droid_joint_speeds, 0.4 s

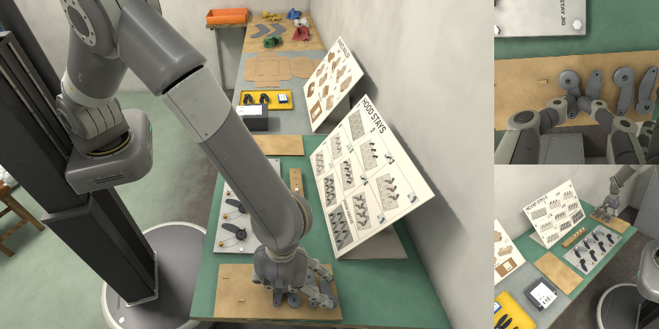R joints 54 44 3 100 -13 41 -36, 417 -441 840, 2 -1 -100, 91 -41 2, 0, tips 0 -13 176, 30 117 163, 0 10 178, -30 115 165. Torso joints 771. Base. Camera 307 -674 1485, 16 71 -68, 96 -27 -6

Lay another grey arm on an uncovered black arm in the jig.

[0.00, -0.08, 0.00, 0.03, -0.01, 0.06, -0.01, 1.00, 0.000, 0.000, 0.000, 0.000, -0.001, 0.000, 0.000, 0.000, 0.000, 0.000, -0.003, 0.002, 0.000, 0.000, 0.000, 0.000]
